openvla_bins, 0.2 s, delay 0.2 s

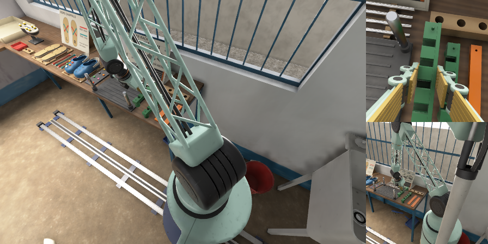R -256 -199 1030, 21 23 95, 86 42 -29, 33. Base. Camera 843, 0 -58 -81

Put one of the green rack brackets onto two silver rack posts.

118 107 105 128 128 128 0 128 128 128
